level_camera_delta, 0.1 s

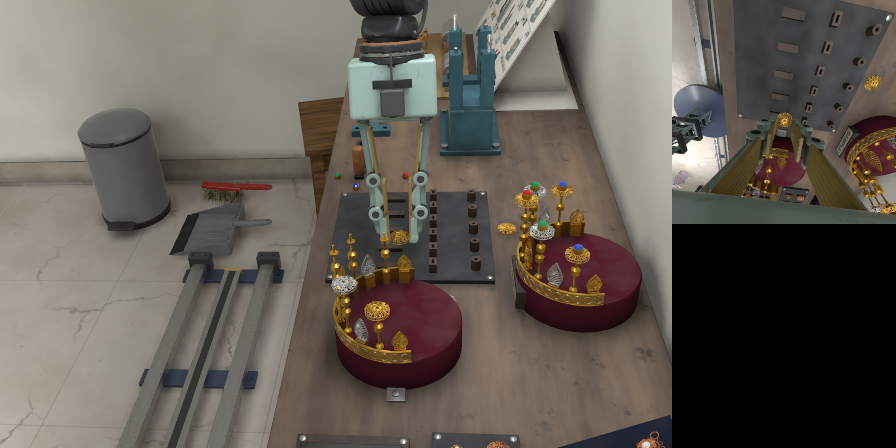R 40 652 926, -1 95 -30, 100 -1 -7, 28. Camera 730, -5 57 82, 100 8 0

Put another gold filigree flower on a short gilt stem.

R493448476500519501472
